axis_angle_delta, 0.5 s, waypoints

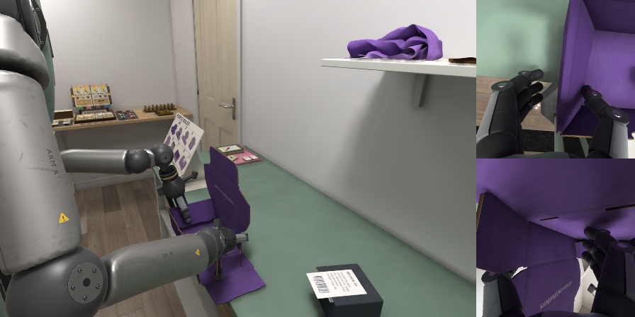R 484 -94 43, 55 63 -55, -81 57 -15, 89, tips 0 -55 145, 23 53 147, 0 52 147, -23 53 147. L 426 122 43, 23 -1 -97, -6 -100 0, 63, tips 0 52 145, 23 -28 147, 0 -29 147, -23 -29 147. Base. Camera 133 -746 591, 48 80 -36, 85 -52 -1

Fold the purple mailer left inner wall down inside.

right position: 0.1 0.0 -1.2; rotation: -0.68 -0.69 -0.25 2.7; gripper: 8.7; thumb: 0.0 0.2 0.0; index: 0.0 -0.5 0.2; middle: 0.0 0.0 0.0; ring: 0.0 0.0 0.0
left position: 0.1 -0.2 -0.6; rotation: 0.73 0.50 0.46 0.2; gripper: 4.5; thumb: 0.0 -0.9 0.0; index: 0.0 1.0 -0.1; middle: 0.0 1.0 -0.1; ring: 0.0 1.0 -0.1
base: 0.0 0.0 0.0
